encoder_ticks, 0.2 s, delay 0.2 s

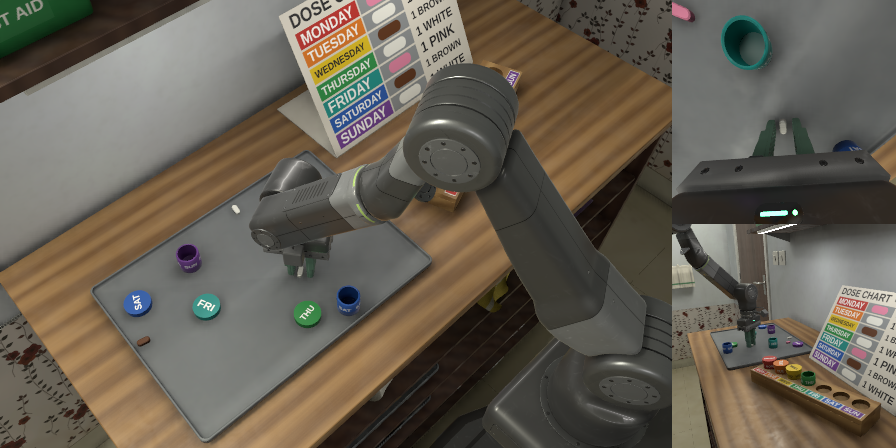R joints -27 47 84 0 48 -101, 553 178 859, 0 0 -100, -79 -62 0, 23. Torso joints 451. Base. Camera 45 540 1856, 44 -39 -81, -68 -74 -2
1742,2587,3005,2051,2600,896,23,451,0,0,2048

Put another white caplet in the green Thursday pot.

1741,2587,3004,2051,2600,896,0,451,0,0,2048
